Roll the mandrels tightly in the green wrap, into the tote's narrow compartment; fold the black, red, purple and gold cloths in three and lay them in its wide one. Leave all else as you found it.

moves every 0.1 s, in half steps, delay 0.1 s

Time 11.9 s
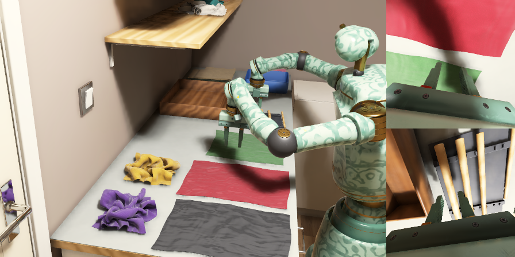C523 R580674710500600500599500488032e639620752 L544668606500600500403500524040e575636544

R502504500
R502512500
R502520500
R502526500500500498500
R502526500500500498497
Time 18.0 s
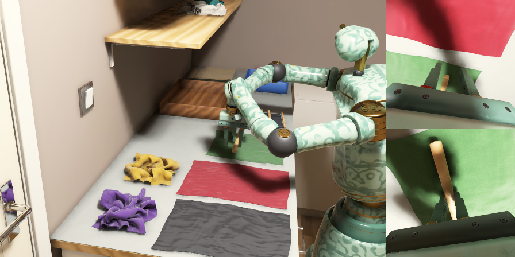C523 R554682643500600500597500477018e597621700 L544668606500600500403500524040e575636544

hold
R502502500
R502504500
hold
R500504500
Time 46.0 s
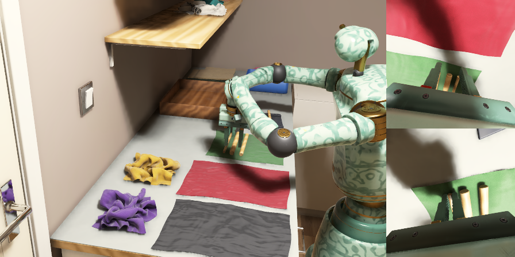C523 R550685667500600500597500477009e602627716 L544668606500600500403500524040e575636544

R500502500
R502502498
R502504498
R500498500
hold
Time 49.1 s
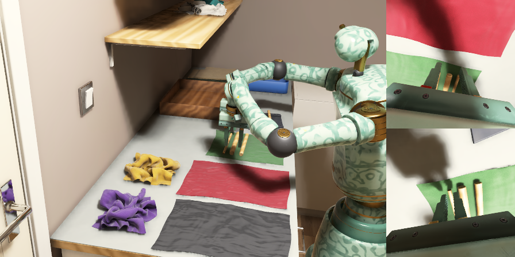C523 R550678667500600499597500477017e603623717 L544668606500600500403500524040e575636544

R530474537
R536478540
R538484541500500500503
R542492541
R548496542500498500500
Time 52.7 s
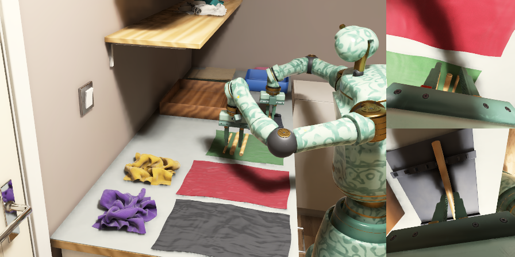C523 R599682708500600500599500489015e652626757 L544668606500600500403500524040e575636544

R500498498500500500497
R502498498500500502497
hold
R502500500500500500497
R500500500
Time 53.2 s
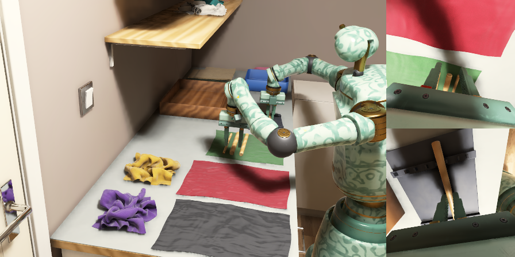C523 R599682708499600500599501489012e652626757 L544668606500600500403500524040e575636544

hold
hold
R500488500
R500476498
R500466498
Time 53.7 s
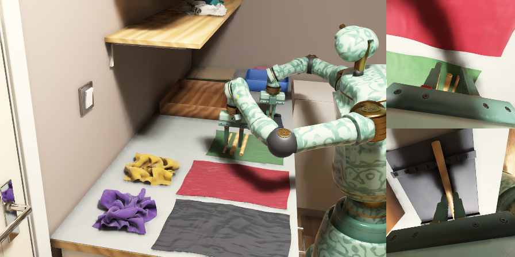C523 R599682708500600500599500489012e652625757 L544668606500600500403500524040e575636544

R500466498
R500470498
R499478496
R496486487500502500500
R492494476
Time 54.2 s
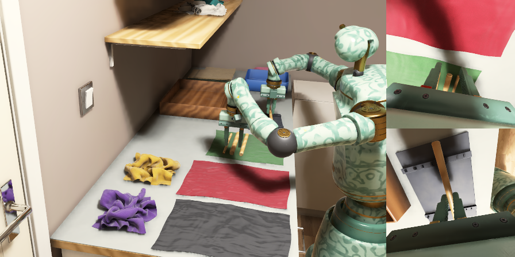C523 R599674708500600500599500489012e651622757 L544668606500600500403500524040e575636544

R484498463500504500500
R478498448500504500500
R470498434500506500500
R468498424500506500500
R463498415500506500500
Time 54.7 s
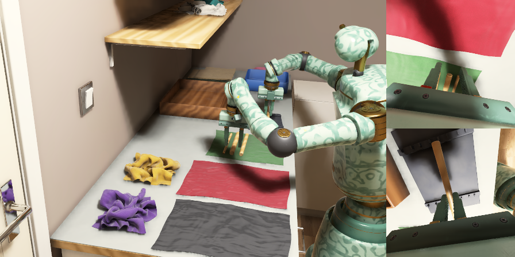C523 R593673697500600500599500485012e639621752 L544668606500600500403500524040e575636544

R462498409500506502500
R461498406500506502500
R461498406500506500500
R462498409498506500500
R464498413498506502500
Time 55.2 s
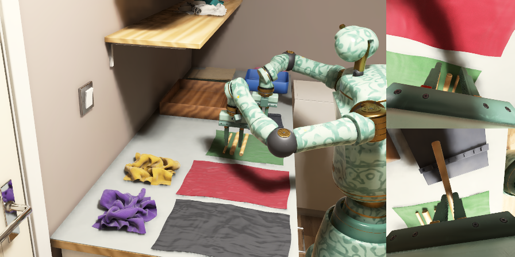C523 R583673673501600501598500479012e617617736 L544668606500600500403500524040e575636544

R468498422
R471498428500502502500
R474504435
R477510440
R479520442
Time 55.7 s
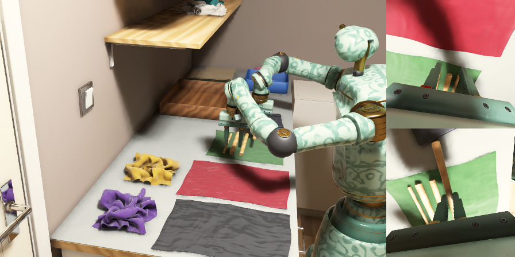C523 R574673653500600501597500476012e604616717 L544668606500600500403500524040e575636544

R480526446
R484526459
R488526474
R494524487
R497522495
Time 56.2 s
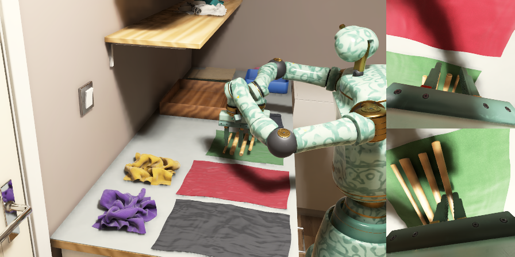C523 R569680640500600501597500476012e598620705 L544668606500600500403500524040e575636544

R498516500
R500512500
R502506500
hold
hold
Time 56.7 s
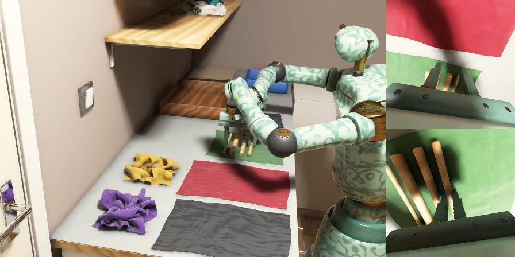C523 R569684640500600501597500476012e598623705 L544668606500600500403500524040e575636544

R500498500
hold
R500500500
R498500500
R496500501
R496498501
R493498503
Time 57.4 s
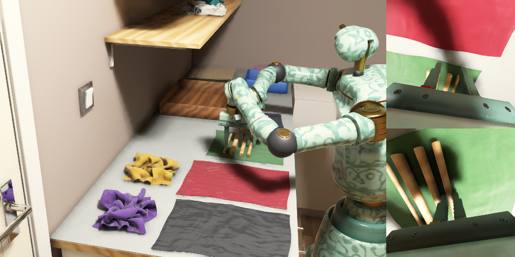C523 R568684640500600501597500476012e598623705 L544668606500600500403500524040e575636544

R491500503
R491500503
R491500503
R494500501
R494500501
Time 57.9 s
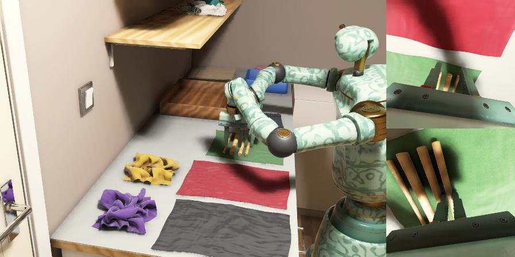C523 R566685641500600501597500476012e598624704 L544668606500600500403500524040e575636544

R491500503
R493500503
R496500501
R496498499
R498498500
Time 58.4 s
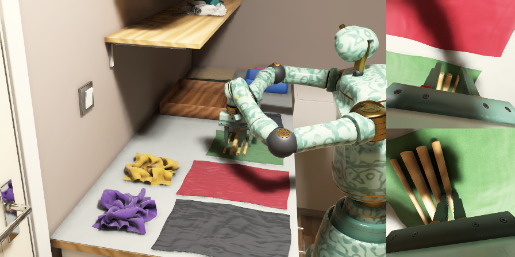C523 R564685641500600501597500476012e598624704 L544668606500600500403500524040e575636544

hold
hold
R502500500
R502502500
hold
R500502500
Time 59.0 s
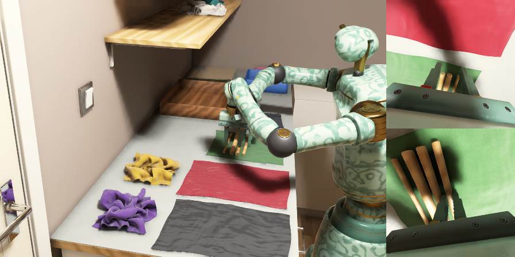C523 R563685641500600501597500476012e598624704 L544668606500600500403500524040e575636544

R500504500
R502504500
hold
R500498500
hold
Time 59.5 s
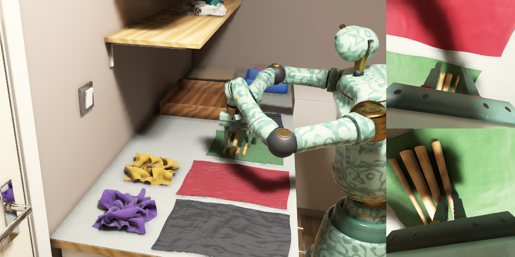C523 R563686641500600501597500476012e598625704 L544668606500600500403500524040e575636544

hold
hold
hold
hold
R502500500500500500505
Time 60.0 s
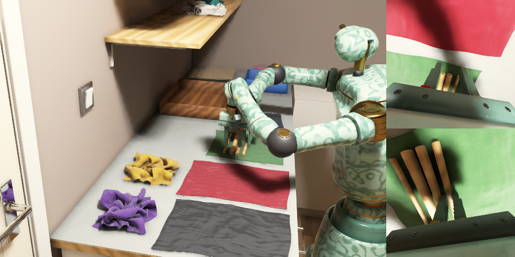C523 R563686641500600501597500476012e598625704 L544668606500600500403500524040e575636544

hold
hold
hold
R502498500
hold
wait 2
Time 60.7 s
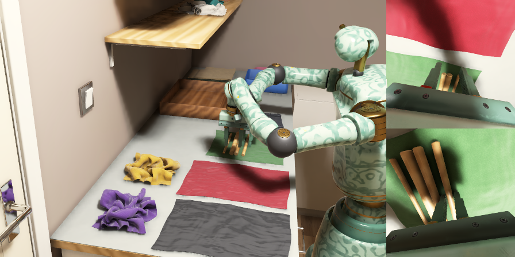C523 R563686641500600501597500476017e598625704 L544668606500600500403500524040e575636544

R502494500
R502486500
R502480500
R500476498
R500474498
R502476500
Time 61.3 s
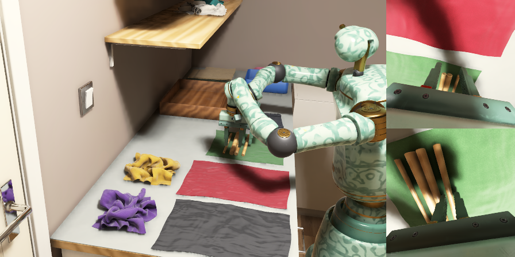C523 R563682641500600501597500476017e598622704 L544668606500600500403500524040e575636544

R502482500
hold
hold
hold
R492494513500500500503 L494500509
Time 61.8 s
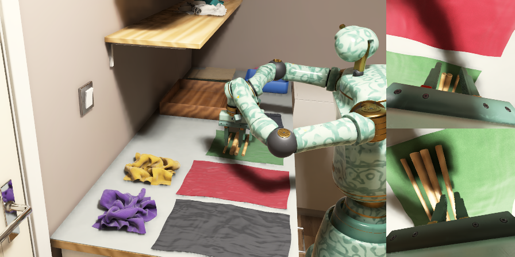C523 R563679641500600501597500476017e598620704 L544668606500600500403500524040e575636544

R484488526500500500504 L487500518500500500497
R476484535 L481502527
R471482540498500500503 L479504531500500502497
R467482541 L478504533
R465484543 L476506535
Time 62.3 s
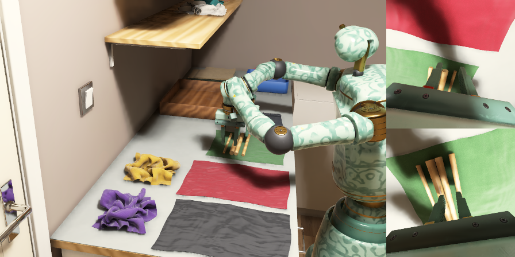C523 R558676648500600500597500476024e599619707 L540669611501600500403500524036e573636550

R465488539 L478508535
R468492535500500500503 L480508533
R470498532 L483510532500500502500
R469504529 L483512532500500502496
R469510527 L484516534
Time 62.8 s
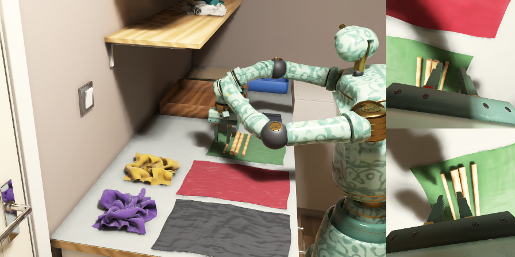C523 R549673658500600499597499476027e600620709 L535671620500600500403500524036e573637562

R470514523 L484518534
R470516521 L487518532
R474516520502500500503 L490518527e508516538
R482516513 L492518521
R489516508 L496518513
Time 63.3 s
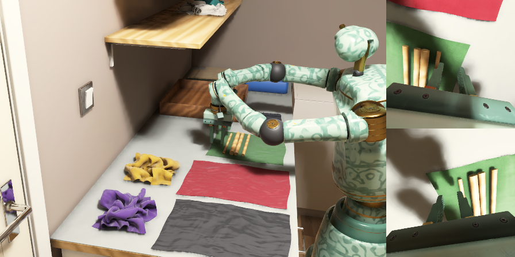C523 R541677664501600500597499476029e599623707 L531675628501600500403501524032e574640573

R493514503 L497514506
R498512502 L498512502
R500512500 L500512500
R502512500 L502512500
R502510498 L502510500
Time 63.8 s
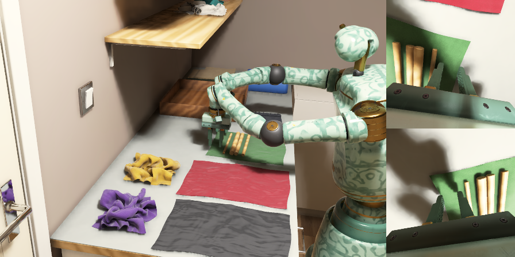C523 R539681666500600500597500476030e598626706 L530680631500600500403500524032e575642576

R500506498 L500506500
R500502500
hold
R502498500
hold
L502500498
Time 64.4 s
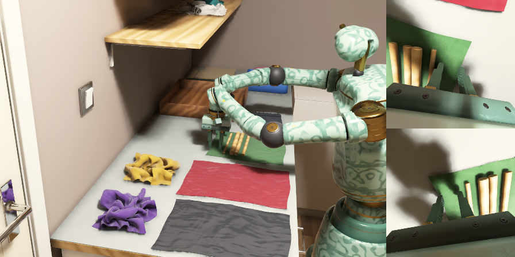C523 R539683666500600500597500476030e598627706 L530682631500600500403500524032e575643576

R500502500 L502502498
R500504500 L504506499
R502506498 L504506499
R502506498 L504506499
L504504501
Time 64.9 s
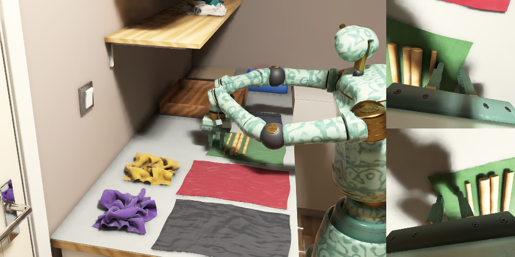C523 R539684666500600500597500476030e598628706 L530684630500600500403500524032e575644576

hold
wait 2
R500500500
R500502500 L502502500
R502504500 L500504500
R502504500 L500504500
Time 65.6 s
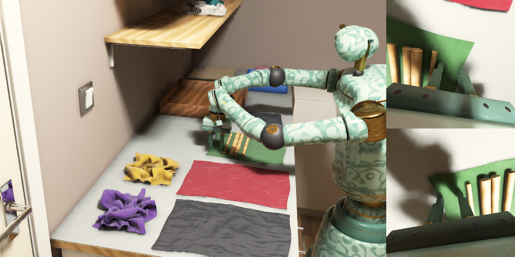C523 R539685666500600500597500476030e598628706 L530684631500600500403500524032e575645575

R502504500 L500504498500500502497
R500504498
R500504498 L500504498500500500500
R500506500
hold
R500504500
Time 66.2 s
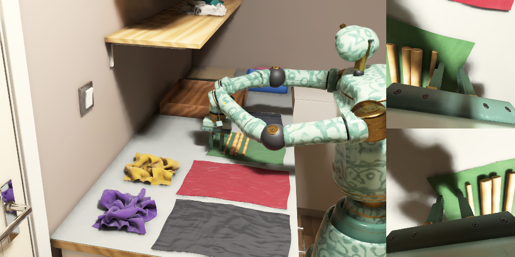C523 R539686666500600500597500476030e598629706 L531685631500600500403500524029e575645575

R502504498500500500494 L500506500500500500496
L502506498
R504504499 L505504497498500500494
R506504499500500500495 L507504497
R507504497 L507504497500500500495
R506504499500500500495 L507504497
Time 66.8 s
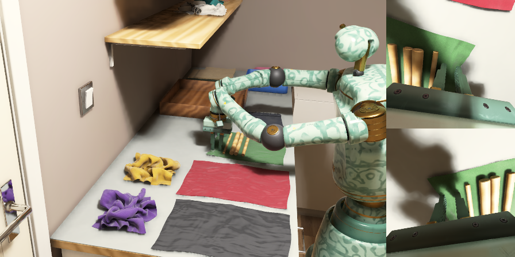C523 R539686665500600500597500477020e598629706 L531685630500600500403500524019e575645575

R506504499 L507504497500500500495
R506504499500500500496 L507504497
R508504499500500498495 L507504497498500500497
R508504499500500498497 L507506497
R506504499500500500497 L507506497500500500497
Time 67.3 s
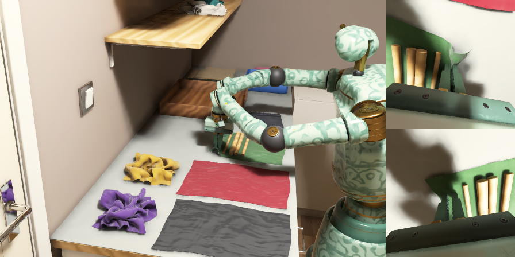C523 R540686665500600500597500477009e599629707 L532685630500600500403500524004e575646573

R506504499500500500497 L507504497
L505504497
L505506497
hold
L502506498498500498504
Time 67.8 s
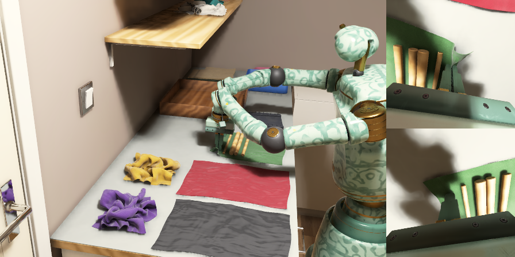C523 R541686665500600500597500477000e599629708 L533685630499600501403499524002e575646572

hold
hold
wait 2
R502496500
R504494501500500498507
R502492498
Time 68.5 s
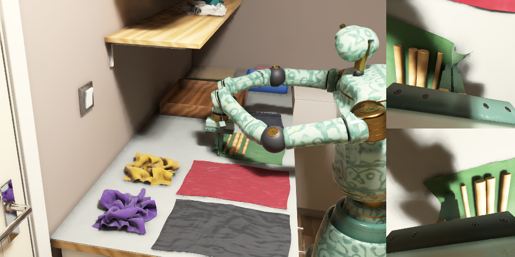C523 R541686665500600500597500477000e599628708 L533685630500600500403500524002e575646573

R502492498500500500513
R498492500
R496496501500502500512
R494498501
R492500501500500500513
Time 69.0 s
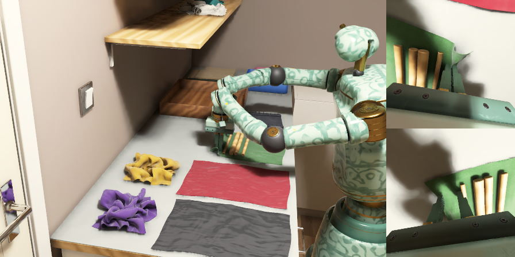C523 R541684665500600500597500476029e599628708 L533685630500600500403500524002e575646573

R494500501
R496500501
R498502500
R498504500
R500506500
